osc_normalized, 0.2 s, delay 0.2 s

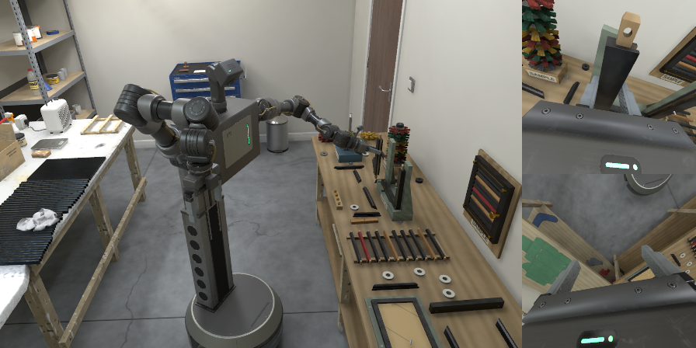R 378 -537 1358, 0 0 -100, 0 100 0, 110. L 564 647 1041, 80 46 -38, 53 -84 10, 35. Base. Camera 1022 -1262 2001, -46 74 -49, 86 50 -5

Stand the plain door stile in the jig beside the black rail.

[0.000, 0.000, 0.000, 0.000, 0.000, 0.000, -1.00, 0.050, 0.034, -0.031, 0.010, -0.010, -0.003, 0.99, 0.000, 0.000, 0.000]
